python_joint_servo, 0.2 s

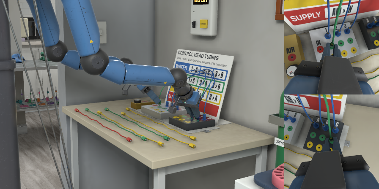R joints 11 8 76 29 -52 -47, 607 -226 68, 60 28 -75, 42 -91 0, 14. L joints -12 9 75 14 -43 -20, 608 70 67, 60 -29 -74, -43 -90 0, 14. Torso joints 777. Base. Camera -380 -1514 466, 49 85 -20, 87 -50 1
right.servo_j([0.184, 0.141, 1.320, 0.514, -0.904, -0.827])
right.gripper.move(0.014)
left.servo_j([-0.204, 0.150, 1.303, 0.236, -0.748, -0.353])
left.gripper.move(0.014)
torso.move(0.777)
base.move(0.000, 0.000, 0.000)

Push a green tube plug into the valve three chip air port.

right.servo_j([0.182, 0.142, 1.305, 0.508, -0.886, -0.834])
right.gripper.move(0.000)
left.servo_j([-0.209, 0.153, 1.284, 0.218, -0.726, -0.350])
left.gripper.move(0.000)
